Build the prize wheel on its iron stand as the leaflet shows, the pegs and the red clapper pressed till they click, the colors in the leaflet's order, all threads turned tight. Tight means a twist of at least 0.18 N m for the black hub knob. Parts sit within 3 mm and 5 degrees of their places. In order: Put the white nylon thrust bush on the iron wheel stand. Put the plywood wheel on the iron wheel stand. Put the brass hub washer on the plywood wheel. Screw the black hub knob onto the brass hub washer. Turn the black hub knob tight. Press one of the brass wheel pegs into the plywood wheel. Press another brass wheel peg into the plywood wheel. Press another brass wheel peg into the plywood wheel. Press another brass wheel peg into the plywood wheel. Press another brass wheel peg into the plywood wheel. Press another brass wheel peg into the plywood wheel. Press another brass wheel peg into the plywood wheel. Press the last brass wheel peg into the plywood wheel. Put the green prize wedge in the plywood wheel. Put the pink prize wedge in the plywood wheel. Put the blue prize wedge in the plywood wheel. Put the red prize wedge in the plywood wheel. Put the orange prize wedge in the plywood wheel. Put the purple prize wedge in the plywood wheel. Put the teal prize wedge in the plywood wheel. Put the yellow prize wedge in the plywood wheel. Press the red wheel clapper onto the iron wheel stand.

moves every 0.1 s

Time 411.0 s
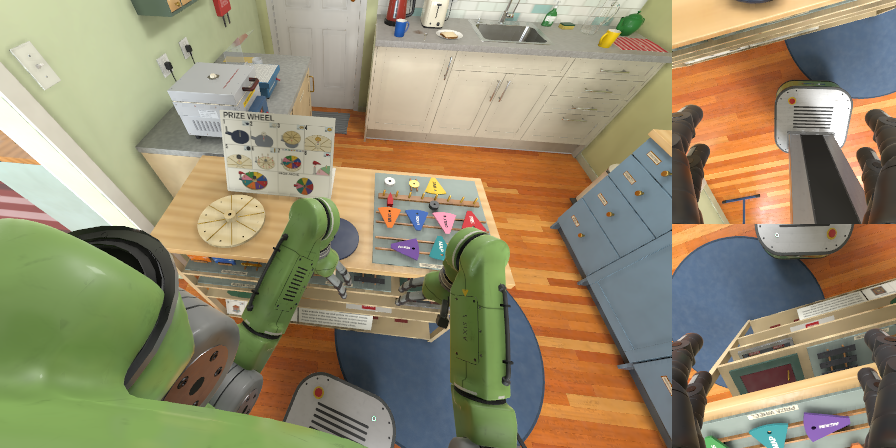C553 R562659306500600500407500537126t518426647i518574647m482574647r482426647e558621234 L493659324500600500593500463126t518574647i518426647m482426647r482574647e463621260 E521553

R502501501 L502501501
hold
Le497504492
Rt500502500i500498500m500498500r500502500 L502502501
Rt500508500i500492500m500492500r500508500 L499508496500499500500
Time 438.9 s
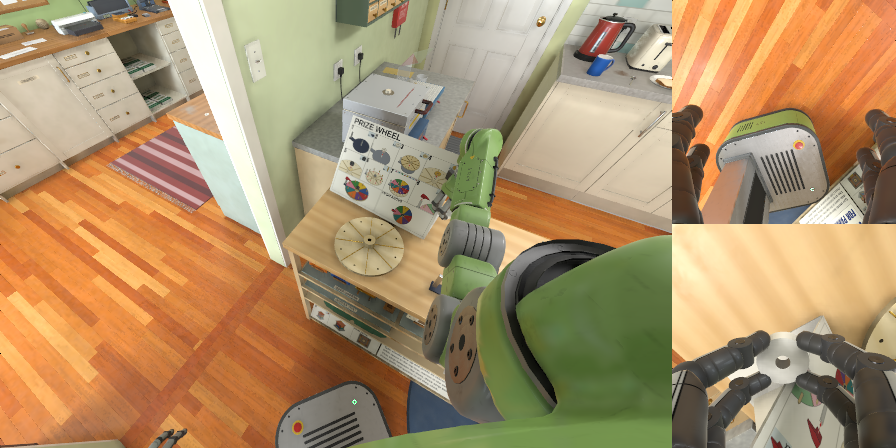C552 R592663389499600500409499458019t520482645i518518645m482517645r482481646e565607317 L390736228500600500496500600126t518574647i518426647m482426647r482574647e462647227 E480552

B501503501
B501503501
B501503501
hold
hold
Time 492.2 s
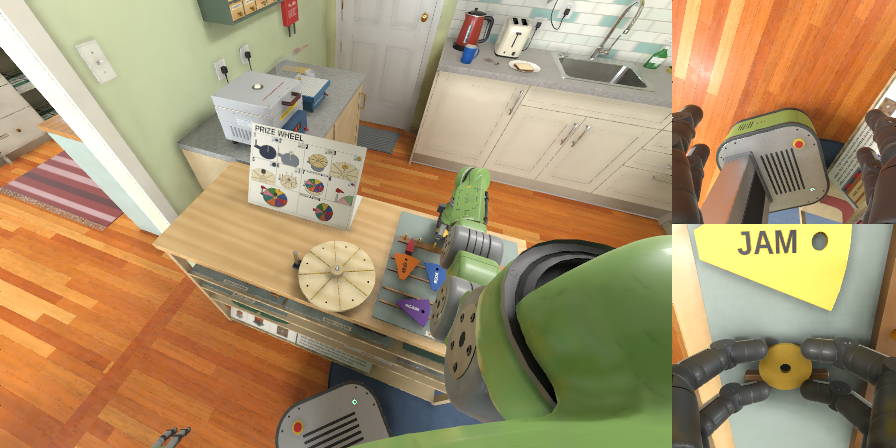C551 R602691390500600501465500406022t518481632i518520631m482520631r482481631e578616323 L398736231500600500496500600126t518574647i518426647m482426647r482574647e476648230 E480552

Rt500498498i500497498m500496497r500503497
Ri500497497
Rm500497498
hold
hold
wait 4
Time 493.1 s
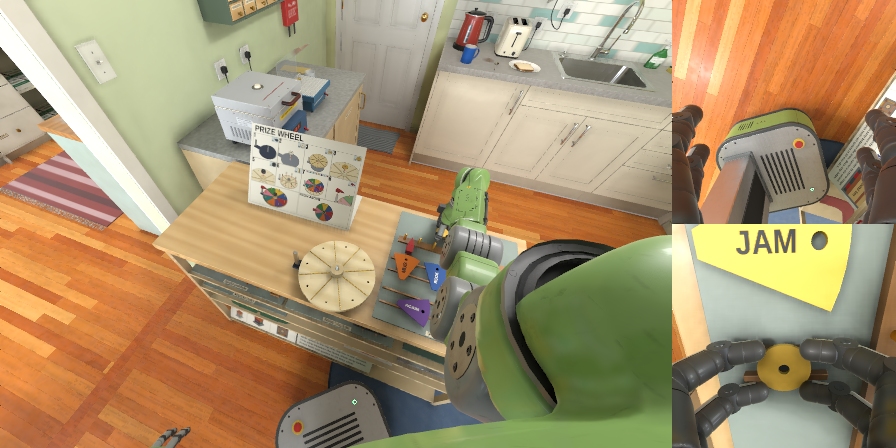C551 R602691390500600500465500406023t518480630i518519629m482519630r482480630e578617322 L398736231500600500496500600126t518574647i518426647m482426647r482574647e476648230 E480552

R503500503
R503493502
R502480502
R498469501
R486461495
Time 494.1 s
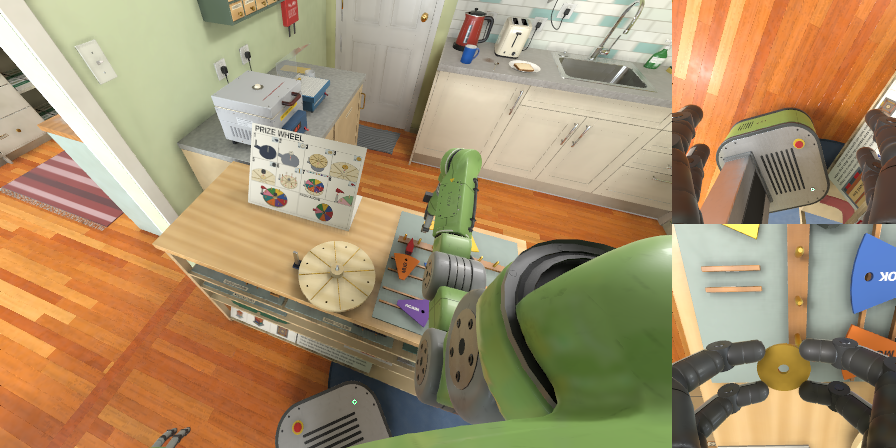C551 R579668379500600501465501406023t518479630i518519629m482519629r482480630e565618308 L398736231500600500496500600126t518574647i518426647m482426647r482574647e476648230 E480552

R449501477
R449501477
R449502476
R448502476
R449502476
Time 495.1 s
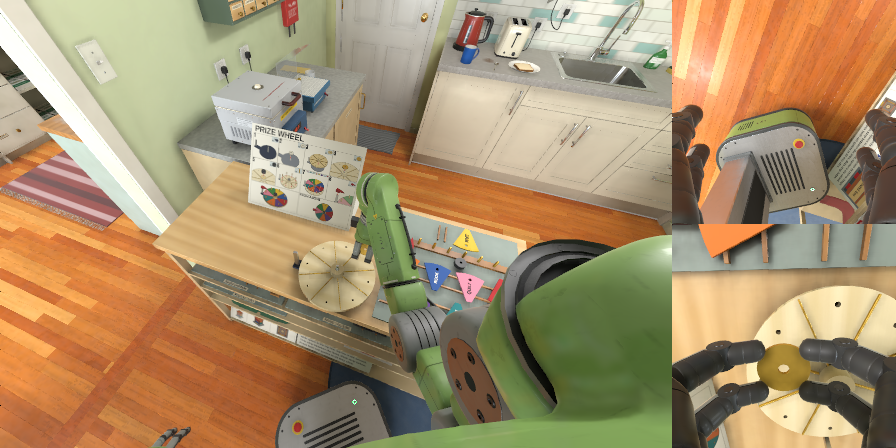C551 R525667355501600501465501406023t518479630i518519629m482519629r482480630e548626284 L398736231500600500496500600126t518574647i518426647m482426647r482574647e476648230 E480552

R451505477
R454507478
R466510483
R480513490
R491510496
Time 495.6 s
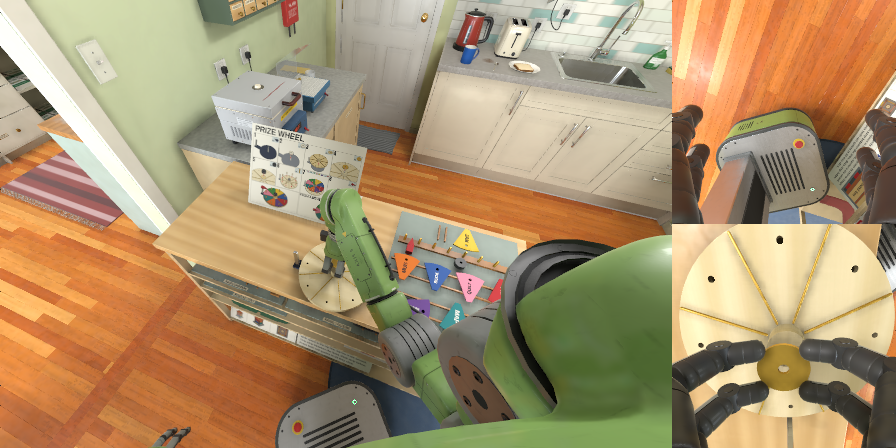C551 R507672346500600500465500406023t518479630i518519629m482519629r482480630e544630281 L398736231500600500496500600126t518574647i518426647m482426647r482574647e477648230 E480552

hold
hold
hold
hold
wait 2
R503505499
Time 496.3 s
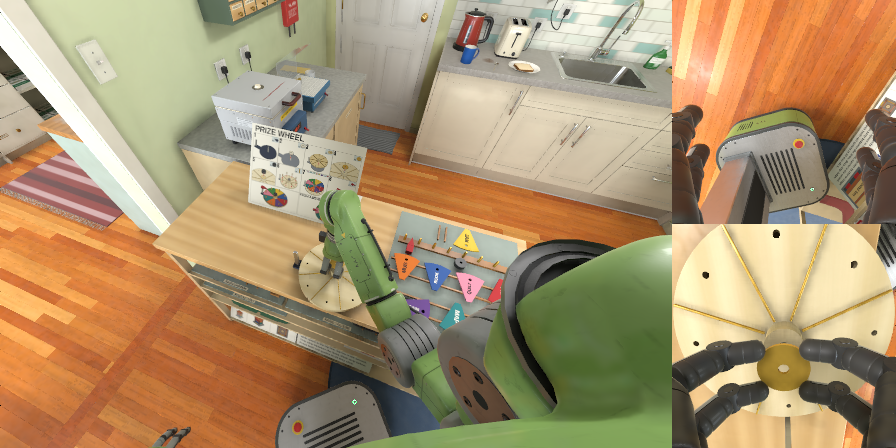C551 R506672346500600500465500406023t518479630i518519629m482519629r482480630e544630281 L398736231500600500496500600126t518574647i518426647m482426647r482574647e476648230 E480552

R504509499501500500500
R503510499
R502509499
R502510500
R502511500
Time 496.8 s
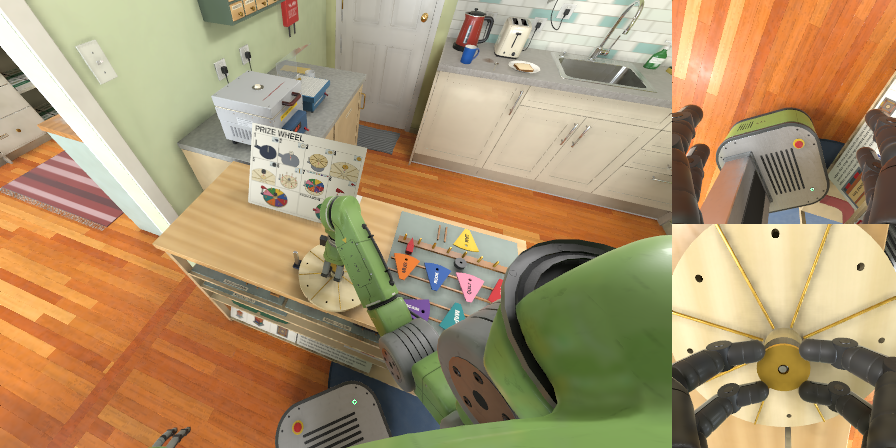C551 R507676346500600501465501406023t518479630i518519629m482519629r482480630e545632280 L398736231500600500496500600126t518574647i518426647m482426647r482574647e476648230 E480552

R502510500
R502508500
hold
hold
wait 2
Ri500499500m500499500r500503499
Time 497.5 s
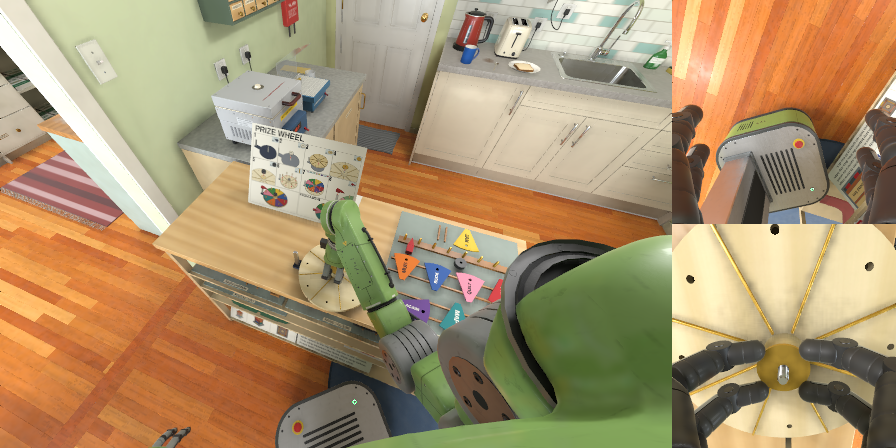C551 R507679346500600501465501406023t518479630i518519629m482519629r482480630e545634279 L398736231500600500496500600126t518574647i518426647m482426647r482574647e476648230 E480552

Rt500498501i500503501m500502501r500499500
Rt500496501i500505501m500505501r500496500
Rt500496501i500506501m500506501r500495500
Rm500505501
R501502500
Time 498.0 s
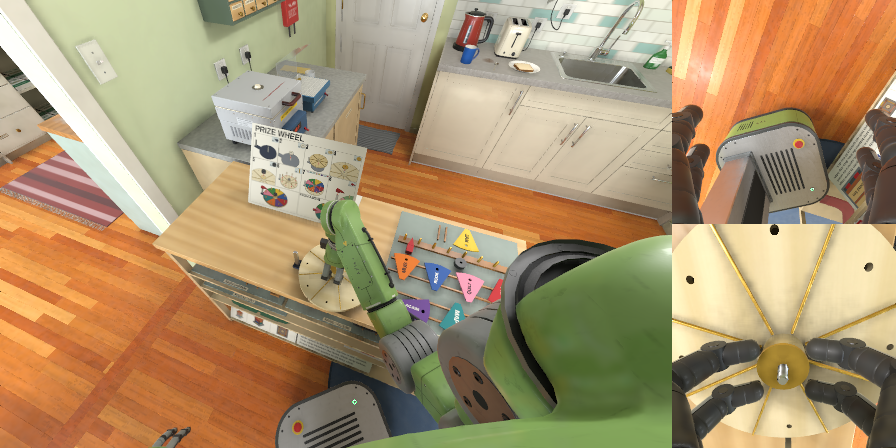C551 R507679346500600501465501406033t518475631i518524630m482524631r482475630e545634279 L398736231500600500496500600126t518574647i518426647m482426647r482574647e476648230 E480552

hold
hold
hold
R502490500
R505480501
R521476504
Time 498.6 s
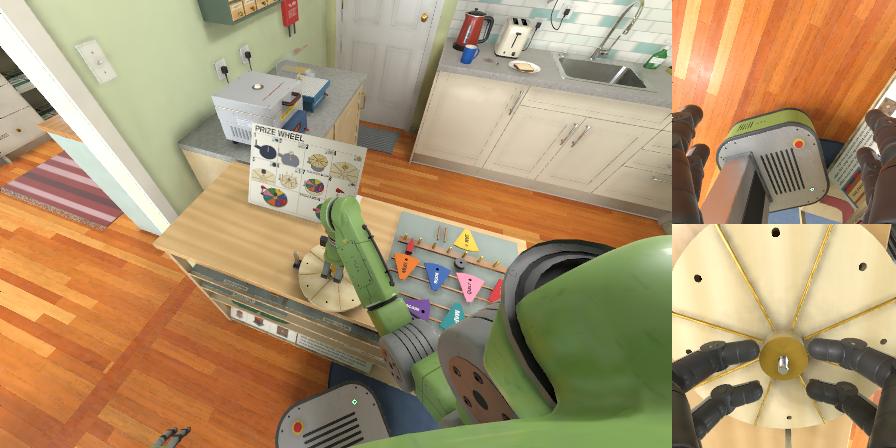C551 R507675346500600501465501406033t518475631i518525630m482525631r482475630e545632279 L398736231500600500496500600126t518574647i518426647m482426647r482574647e476648230 E480552

R538481507500497500500
R550487510499491500500
R555494511499483500500e506484497 Le482505502
R557499510499475499500e506484495 Le482506502
R557501509500470499500
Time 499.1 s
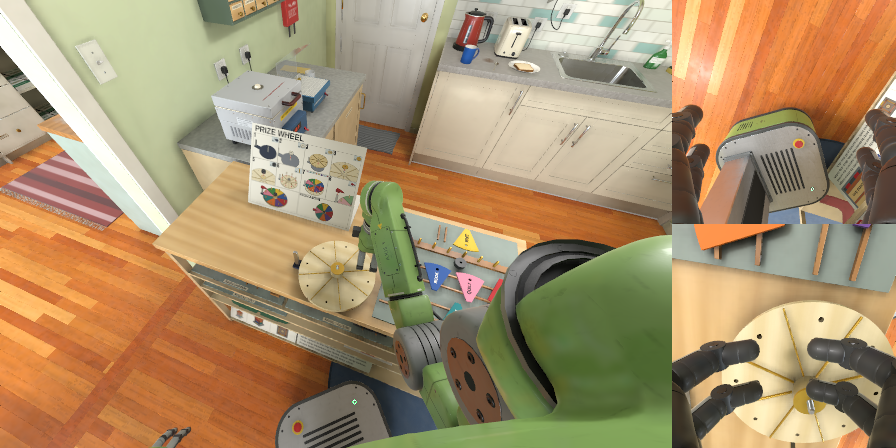C551 R531668350499600501487500401033t518475631i518525630m482525631r482475630e550626278 L398736231500600500496500600126t518574647i518426647m482426647r482574647e476648230 E480552

R557502507500467499500
R557502505500467498500
R557502504500467498500e505492497
R558502503500466499500e505496499
R558502504500466499500e506497501
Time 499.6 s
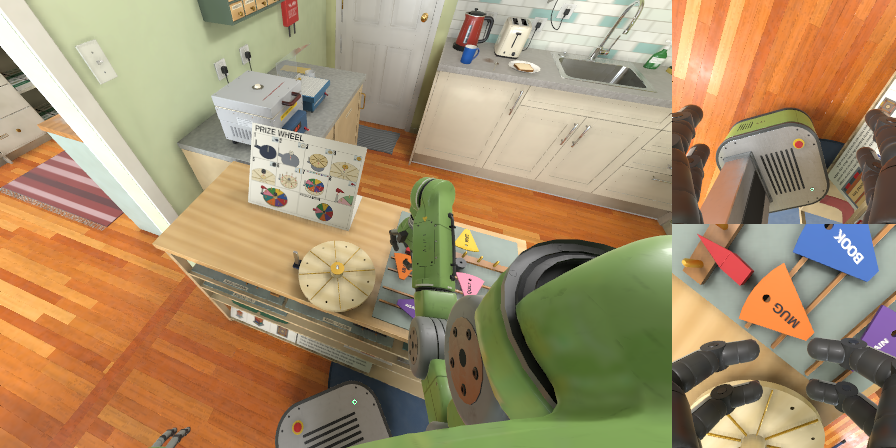C551 R560668352499600500545501410033t518475631i518525630m482525631r482475630e555622280 L398736231500600500496500600126t518574647i518426647m482426647r482574647e476648230 E480552

R557502505500467499500e506495504
R557503506499467499500e507495506
R557503507500467499500e509495508
R557503508500470499500e510493508
R556505508500475499500e511491509
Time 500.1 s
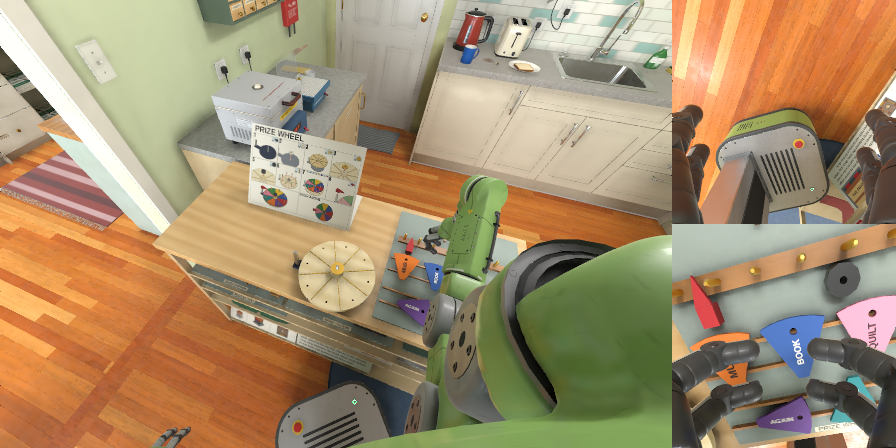C551 R589668355499600500586501450033t518475631i518525630m482525631r482475630e563620288 L398736231500600500496500600126t518574647i518426647m482426647r482574647e476648230 E480552

R554512508500483498500
R547519507500491499500
R532523506500496499500
R517522504
R506516502
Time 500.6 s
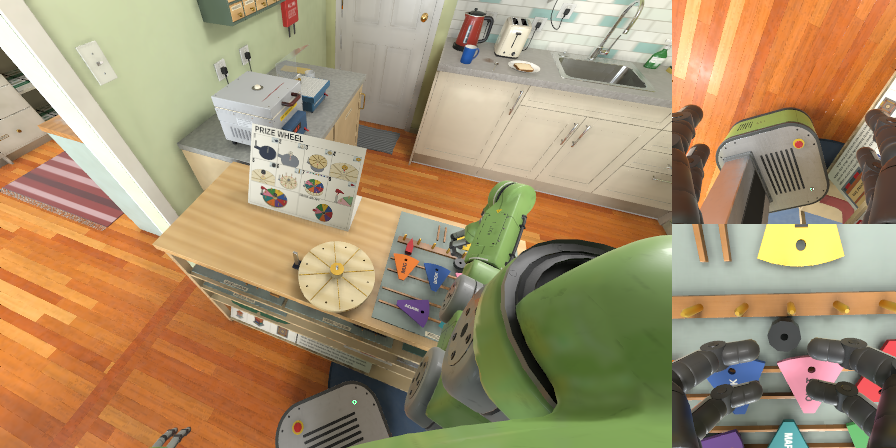C551 R608676357499600499594500465033t518475631i518525630m482525631r482475630e572620295 L398736231500600500496500600126t518574647i518426647m482426647r482574647e475649230 E480552

hold
hold
hold
hold
hold
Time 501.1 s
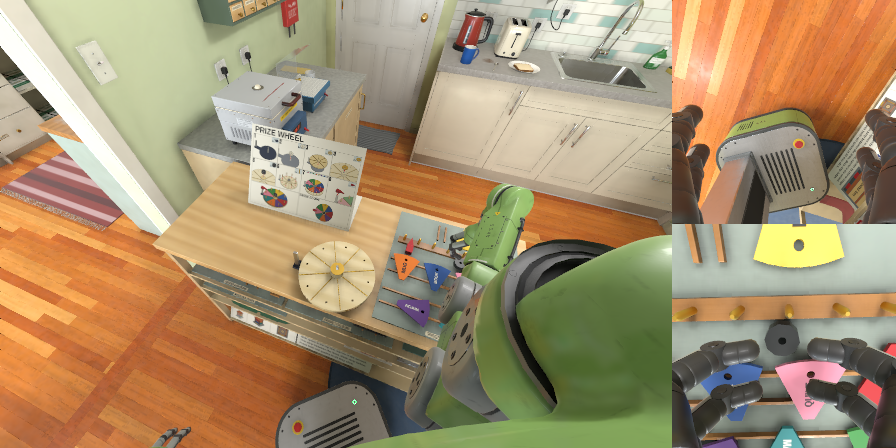C551 R608677357500600499594500465033t518475631i518525630m482525631r482475630e572621295 L398736231500600500496500600126t518574647i518426647m482426647r482574647e476649230 E480552

R502503502
R502504502
hold
hold
hold
R502511502
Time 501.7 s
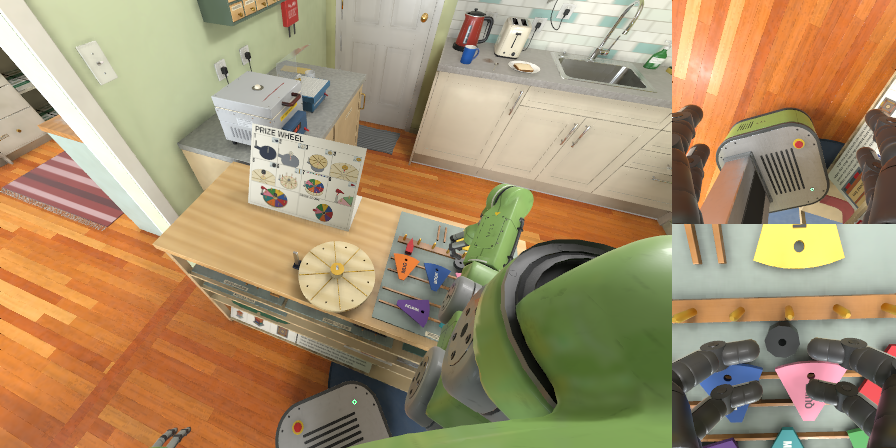C551 R608678357500600499594500465033t518475631i518525630m482525631r482475630e572621295 L398736231500600500496500600126t518574647i518426647m482426647r482574647e476649230 E480552

R502520502
R502527502
R501528503
R501524502
R501519501
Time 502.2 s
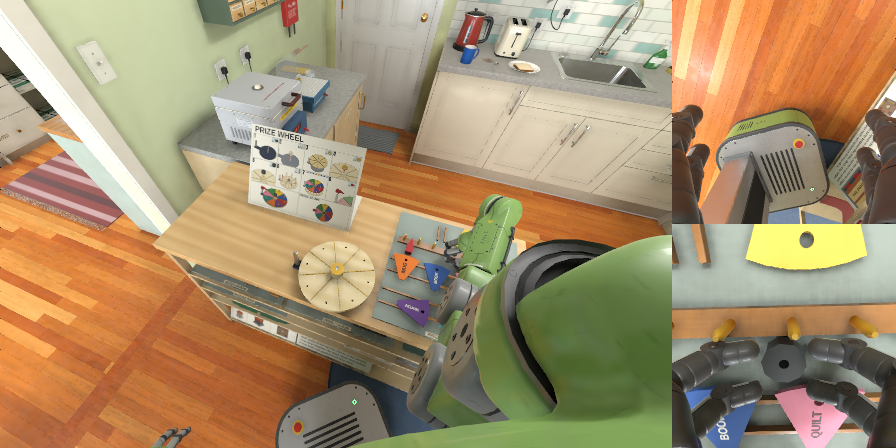C551 R608688358500600499594500465033t518475631i518525630m482525631r482475630e572625295 L398736231500600500496500600126t518574647i518426647m482426647r482574647e476649230 E480552

R502515501
R502512502
R502508501
hold
Rt500507501i500495501m500494500r500505500
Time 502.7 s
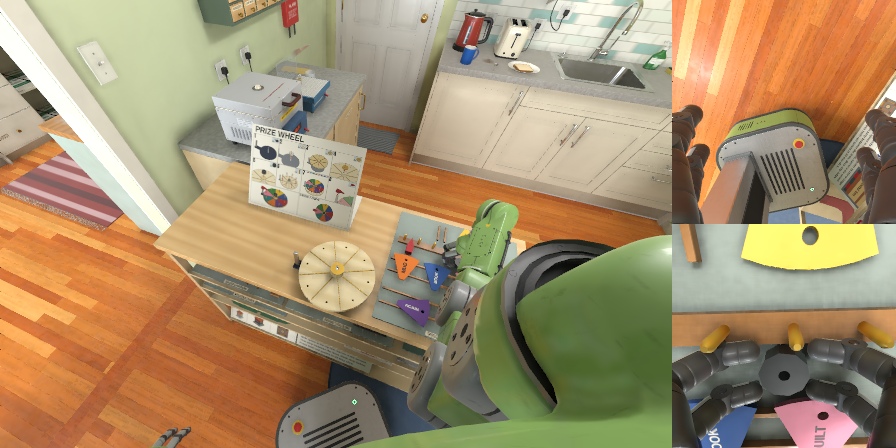C551 R608691358500600500594500465033t518476630i518525630m482525631r482475630e572626296 L398737231500600500496499600126t518574647i518426647m482426647r482574647e476649230 E480552

Rt500513501i500490501m500489500r500511500
Ri500489501m500488500r500512500
Rt500505501m500495500r500508500
Rt500496499i500500499m500496497r500500498
Rt500498498i500498497m500491494r500503496
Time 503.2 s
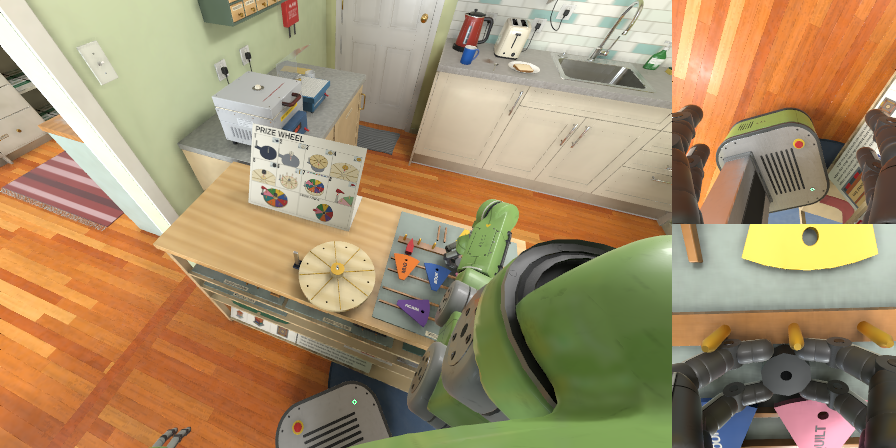C551 R609691358501600500594500465014t518485630i518515630m482519632r482483631e572626296 L398736231500600500496500600126t518574647i518426647m482426647r482574647e476649230 E480552

Rt500501497i500496496m500489493r500507495
Rt500502499i500497498m500491495r500507496
Rm500492496r500507497
hold
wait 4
R501493501
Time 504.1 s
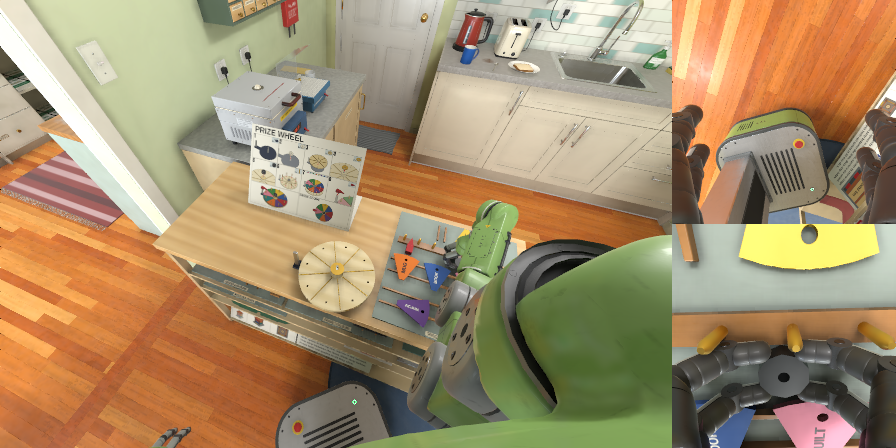C551 R608692358500600500594500465015t518484628i518515628m482517630r482482629e572626295 L398736231500600500496500600126t518574647i518426647m482426647r482574647e476649230 E480552

R500480501
R495464501500499500500
R486457499
R471459498500496500500
R459469496499493501500
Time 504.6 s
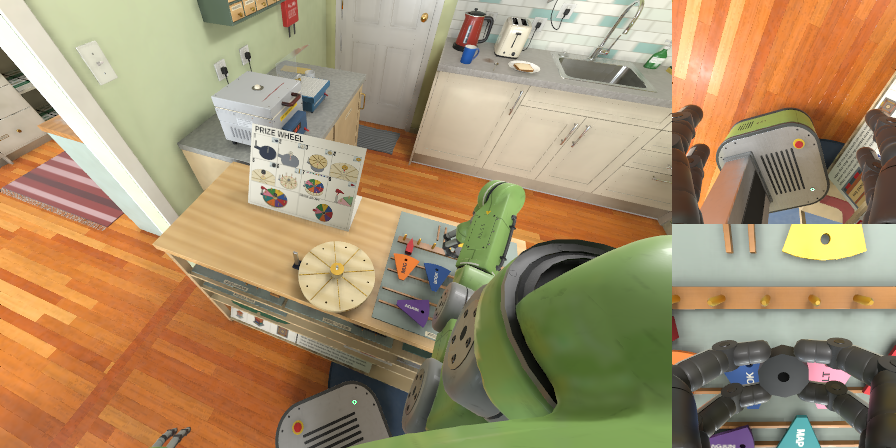C551 R601674357501600501594499467015t518484628i518515628m482517630r482483629e568621292 L398736231500600500496500600126t518574647i518426647m482426647r482574647e476649230 E480552

R450481495499489501500i500498499
R446490495499487501500
R444497494499486501500e472502472
R443500494499486501500m500492495e476503474
R443502495499486501500e479507478 Le483504502
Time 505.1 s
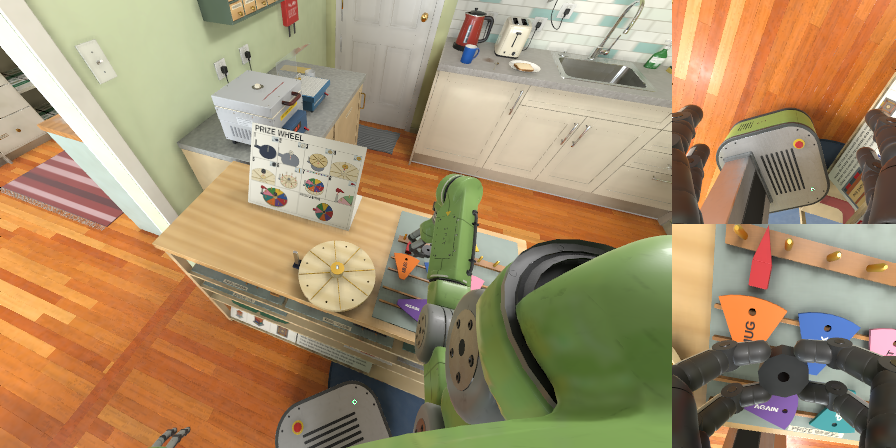C551 R570667353501600500600499492016t518484629i518515628m482517630r482483629e557620283 L398735231500600500496500600126t518574647i518426647m482426647r482574647e476648230 E480552

R443502496499486501500e482505482
R443502497499486501500
R443502498500486501500
R442502497500486502500r500507496
R442502495499486502500
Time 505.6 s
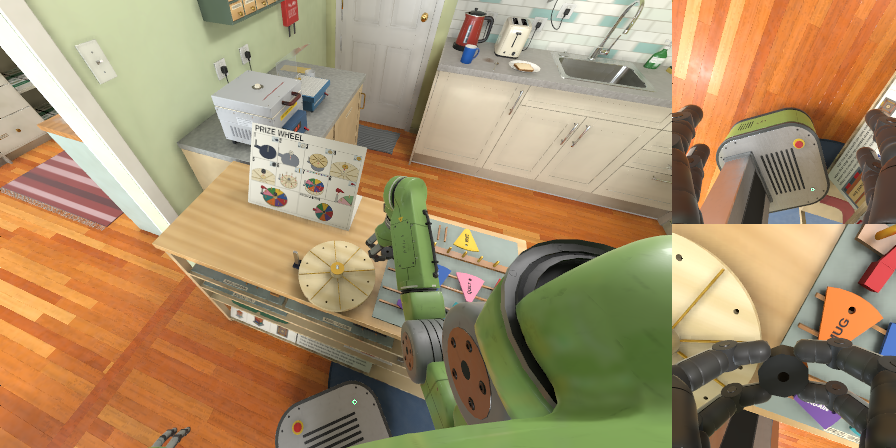C551 R543667352501600500599499514016t518484629i518515628m482517630r482482629e551622279 L398735231500600500496500600126t518574647i518426647m482426647r482574647e476648230 E480552

R442502493499486501500
R443502491500487501500
R445503489500490501500
R449504489500494501500
R460508491500497501500
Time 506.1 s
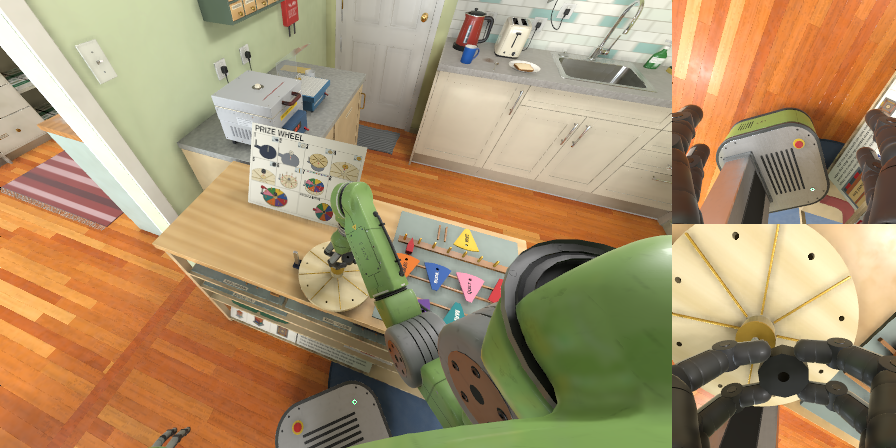C551 R511668347502600500594499533016t518484629i518515628m482517630r482483629e546623280 L398735231500600500496500600126t518574647i518426647m482426647r482574647e477648230 E480552

R475510495
R489507498
R497503499
hold
R502501500500500501500
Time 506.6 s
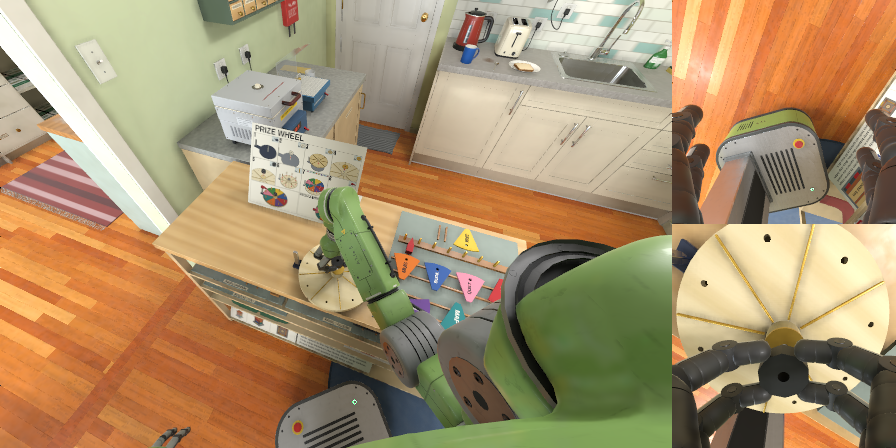C551 R506670346501600500594499534016t518484629i518515628m482517630r482483629e544624280 L398735231500600500496500600126t518574647i518426647m482426647r482574647e477648230 E480552

hold
R502502500500499500500
R502504500500492500500
R502506501500484500500
R502506501500478500500
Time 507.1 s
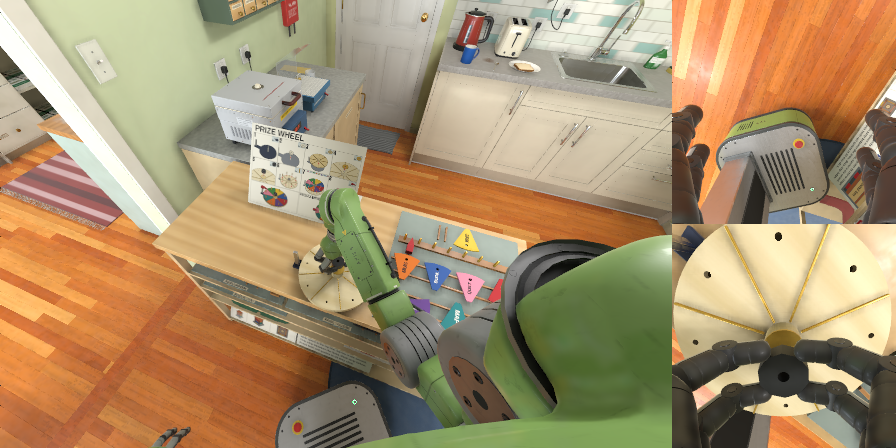C551 R506671346501600500588500548016t518484629i518515628m482517630r482483629e544625280 L398735231500600500496500600126t518574647i518426647m482426647r482574647e477648230 E480552

R502506500500477500500
R502507500500484500500
R501508500500492500500
R501509500
R502510500
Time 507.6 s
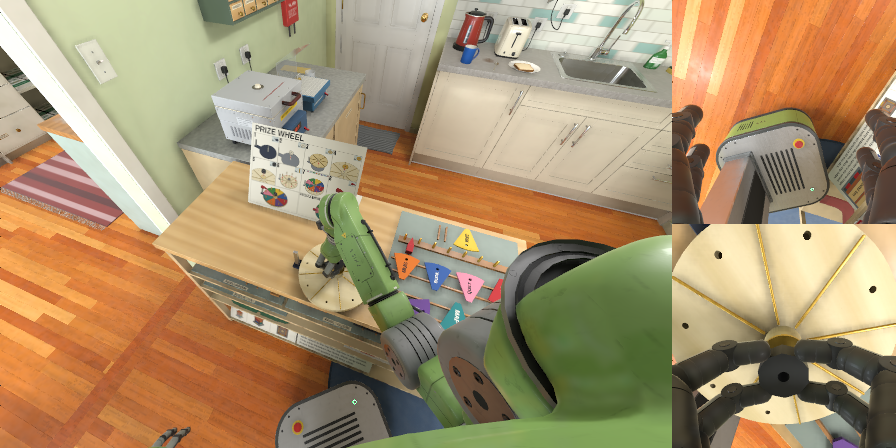C551 R506675346501600500577499564016t518483629i518515628m482517629r482483629e545625280 L398735231500600500496500600126t518574647i518426647m482426647r482574647e477648230 E480552

R502506500500500501500
hold
R502502500
hold
R502502500500501500500
R502502500500508500500
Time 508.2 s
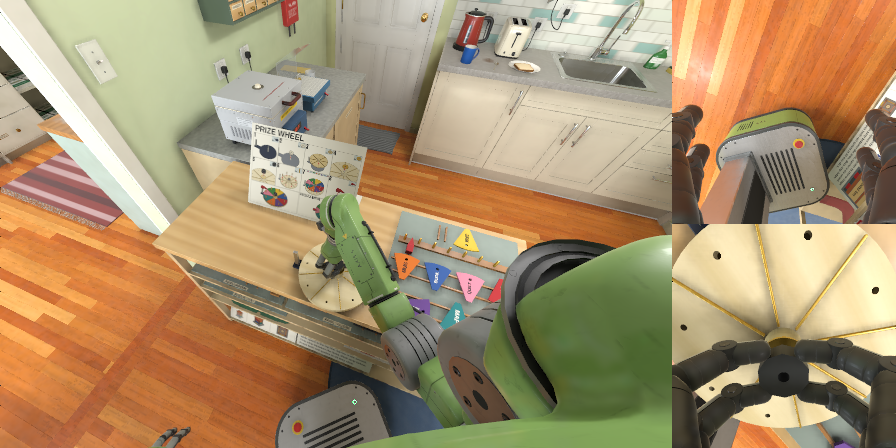C551 R506675346500600500577500564016t518483629i518515628m482517629r482483629e545625279 L398736231500600500496500600126t518574647i518426647m482426647r482574647e477648230 E480552

R502502500500517500500
R502502500500534500500
R502502500500548500500
R502502500500556500500
R502502500500557500500
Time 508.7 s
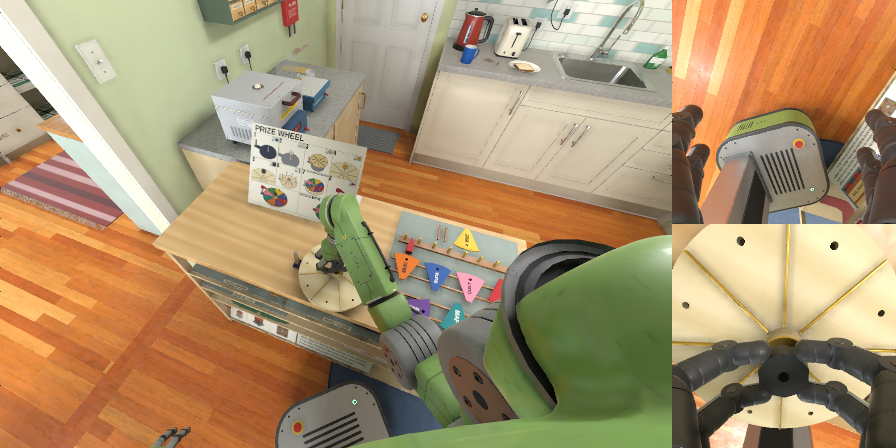C551 R507675346500600500599500514016t518483629i518515628m482517629r482483629e545629280 L398735231500600500496500600126t518574647i518426647m482426647r482574647e477648230 E480552

R502502500500557501500i500498500m500492497
R501502500500557501500
R501502500499558500500
R501502500499557500500
R501502501500557500500
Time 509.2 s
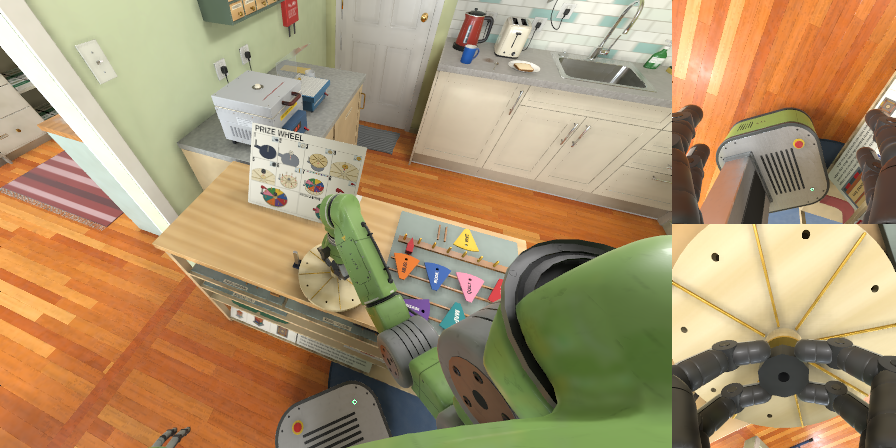C551 R506675346500600499554500416016t518483629i518515628m482517629r482483629e544633281 L398735231500600500496500600126t518574647i518426647m482426647r482574647e476648230 E480552

R501502501500557500500
R501502501500557500500
R501502501500557500500
R501502501500557500500e494502502
R501502501500557501500
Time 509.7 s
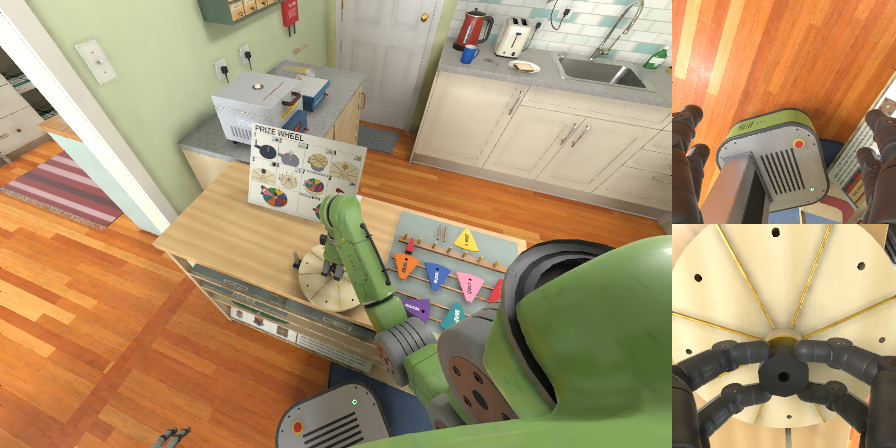C551 R506676346500600500455500410016t518483629i518515628m482517629r482483629e544637282 L398736231500600500496500600126t518574647i518426647m482426647r482574647e476648230 E480552

R501502501500557500500e494497501 Le481504502
R501502501500557500500
R502502501500557500500e494498502
R502502502500557500500e494498502
R502502502500557500500e494496502
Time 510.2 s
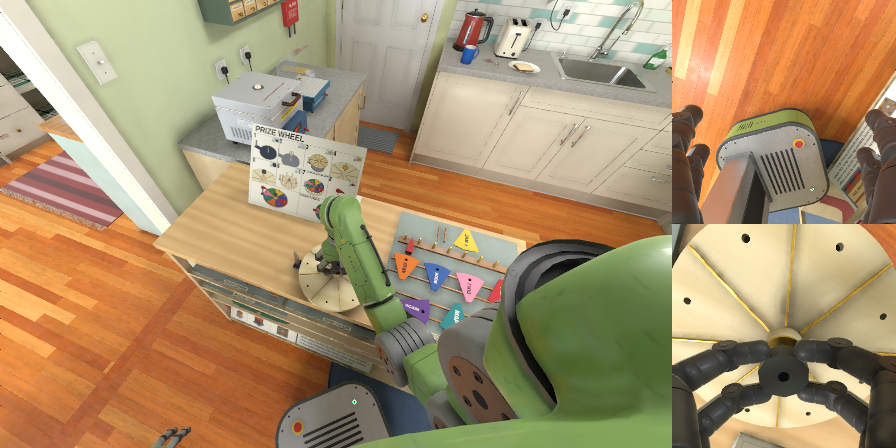C551 R506676346500600500402500482016t518483629i518515628m482517630r482483629e544638282 L398736231500600500496500600126t518574647i518426647m482426647r482574647e476649230 E480552

R502502501501557500500e494497502
R502502501500557500500e494498502
R502502501500557500500e493497503
R502502501500557500500e494496502
R502502501500557500500e494497502
